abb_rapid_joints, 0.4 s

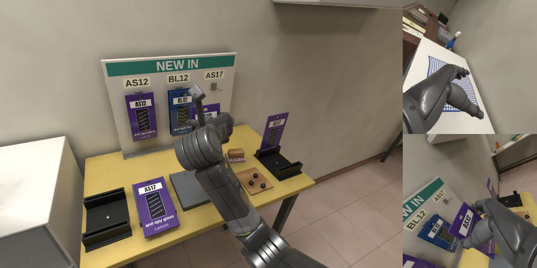R joints 44 11 -21 119 -35 -101 111, 577 -264 216, 93 0 -36, 0 -100 0, 85, tips 15 -3 124, 21 96 125, 4 97 125, -12 98 121, -28 93 108. L joints 51 41 -39 117 -17 -97 146, 595 319 220, 98 -1 -18, -1 -100 1, 96, tips 15 12 123, 21 -105 124, 4 -106 126, -13 -107 122, -28 -105 102. Torso joints 234. Base. Head -24 29. Camera 125 -36 501, 75 -36 -56, -40 -91 4
T_ROB_R: MoveAbsJ [44.2,11.3,-20.8,118.6,-35.4,-101.2,111.1], vmax, fine, tool0;
T_ROB_R: g_MoveTo 84.6;
T_ROB_R: Set_thumb [14.9,-2.6,124.4];
T_ROB_R: Set_index [20.6,96.5,125.2];
T_ROB_R: Set_middle [3.9,97.4,125.0];
T_ROB_R: Set_ring [-12.3,97.5,121.5];
T_ROB_R: Set_little [-28.1,92.8,107.6];
T_ROB_L: MoveAbsJ [51.3,40.7,-38.9,117.5,-17.0,-96.6,145.9], vmax, fine, tool0;
T_ROB_L: g_MoveTo 96.0;
T_ROB_L: Set_thumb [15.3,12.3,123.0];
T_ROB_L: Set_index [21.0,-105.0,124.4];
T_ROB_L: Set_middle [3.8,-106.3,125.7];
T_ROB_L: Set_ring [-13.1,-106.9,121.9];
T_ROB_L: Set_little [-28.1,-105.0,101.8];
Set_torso [234.2];
Set_base [0.0,0.0,0.0];
Set_head [-24.0,28.7];

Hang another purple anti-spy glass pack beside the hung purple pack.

T_ROB_R: MoveAbsJ [53.8,0.0,-29.0,102.9,-41.1,-105.2,114.0], vmax, fine, tool0;
T_ROB_R: g_MoveTo 69.8;
T_ROB_R: Set_thumb [15.5,20.7,125.2];
T_ROB_R: Set_index [21.0,84.8,126.8];
T_ROB_R: Set_middle [4.0,91.9,125.1];
T_ROB_R: Set_ring [-12.5,93.7,121.9];
T_ROB_L: MoveAbsJ [51.2,40.8,-38.9,117.5,-17.0,-96.6,145.9], vmax, fine, tool0;
T_ROB_L: g_MoveTo 95.5;
T_ROB_L: Set_thumb [15.3,12.4,123.2];
T_ROB_L: Set_index [21.0,-105.9,124.4];
T_ROB_L: Set_middle [3.9,-105.8,125.6];
T_ROB_L: Set_little [-28.2,-105.3,101.8];
Set_base [0.0,-0.1,0.0];
